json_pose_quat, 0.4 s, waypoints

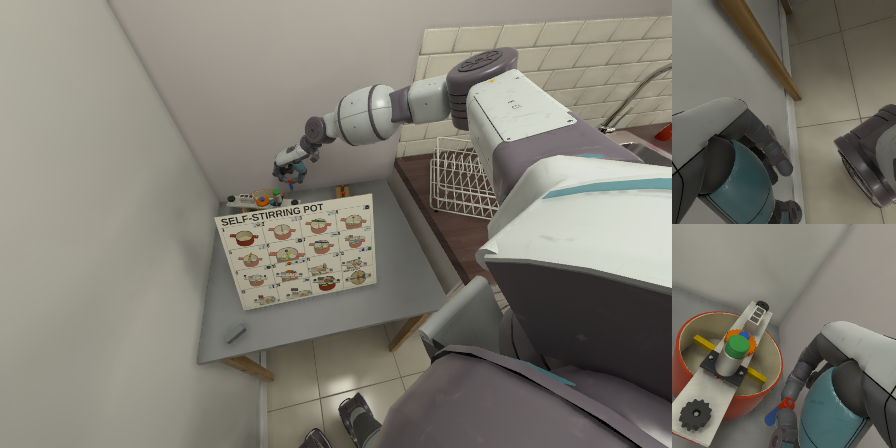R 776 -313 927, 4 5 -100, 71 71 7, 0, tips 24 43 133, 27 71 135, 9 56 78. L 77 221 560, -45 -1 -89, -89 0 45, 30, tips 21 -33 153, 30 -83 154, 6 -83 155. Base. Head -36 51. Camera 102 -45 1534, 51 -37 -78, -59 -81 0
{"right": {"position": [0.776, -0.313, 0.927], "rotation": [0.009, 0.382, 0.924, 0.033], "gripper": 0.000, "thumb": [0.024, 0.043, 0.133], "index": [0.027, 0.071, 0.135], "middle": [0.009, 0.056, 0.078]}, "left": {"position": [0.077, 0.221, 0.560], "rotation": [0.165, 0.690, -0.686, -0.161], "gripper": 0.030, "thumb": [0.021, -0.033, 0.153], "index": [0.030, -0.083, 0.154], "middle": [0.006, -0.083, 0.155]}, "base": [0.000, 0.000, 0.000], "head": [-0.628, 0.891]}

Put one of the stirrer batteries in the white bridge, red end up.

{"right": {"position": [0.801, -0.219, 0.954], "rotation": [0.008, 0.376, 0.926, 0.034], "thumb": [0.025, 0.048, 0.130], "index": [0.028, 0.066, 0.132]}, "left": {"rotation": [0.166, 0.690, -0.686, -0.162], "index": [0.030, -0.084, 0.155], "middle": [0.006, -0.084, 0.155]}, "base": [0.000, -0.001, 0.000], "head": [-0.615, 0.891]}
